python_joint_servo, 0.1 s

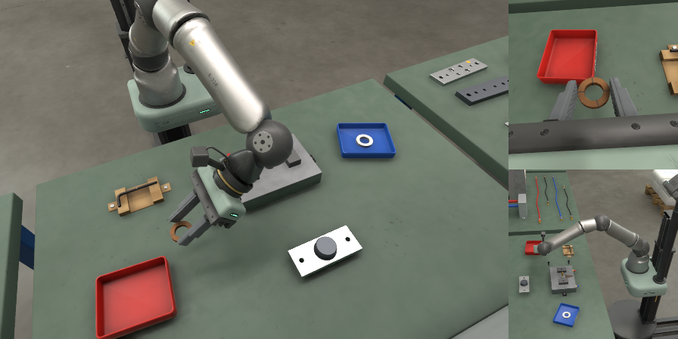R joints -7 46 6 67 -58 84 -66, 683 -61 953, 4 -81 -59, -100 -5 1, 41. Torso joints 405. Camera 990 -28 1443, -59 22 -77, 39 92 -4
arm.servo_j([-0.129, 0.805, 0.102, 1.175, -1.004, 1.471, -1.146])
arm.gripper.move(0.041)
torso.move(0.405)

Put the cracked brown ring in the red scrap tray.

arm.servo_j([-0.068, 0.876, 0.077, 1.078, -1.017, 1.430, -1.206])
arm.gripper.move(0.037)
